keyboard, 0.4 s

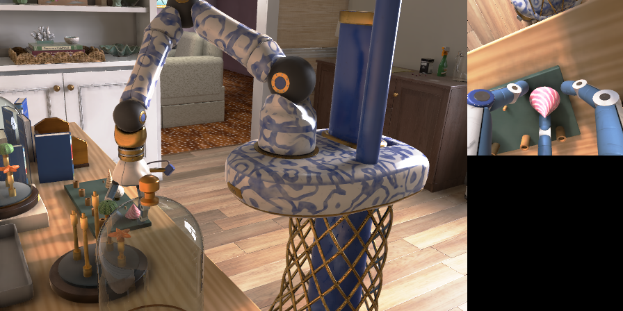R -229 521 1033, 0 100 0, -33 0 -95, 51, tips 0 -34 147, 29 17 146, -29 17 146. Base. Camera 547, 1 33 94, 100 -4 0

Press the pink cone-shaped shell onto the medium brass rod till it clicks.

> r3 x1 thumb 0 2 0 index -2 0 0 middle 1 0 0
